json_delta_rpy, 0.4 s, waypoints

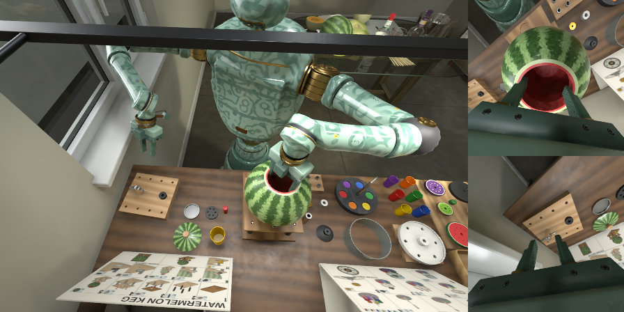R 466 -252 204, 37 1 -93, -1 100 0, 36. L 392 261 318, 2 0 -100, 35 94 1, 70. Base. Camera 726 272 877, -50 -27 -83, -49 87 1

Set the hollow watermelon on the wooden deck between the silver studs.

{"right": {"position": {"x": -1.1, "y": -0.9, "z": -0.1}, "rotation": {"roll": 0.0, "pitch": -0.1, "yaw": 0.0}}, "left": {"position": {"x": -1.5, "y": 0.4, "z": -1.6}, "rotation": {"roll": 0.1, "pitch": 0.1, "yaw": 0.0}, "grip": 0.75}}
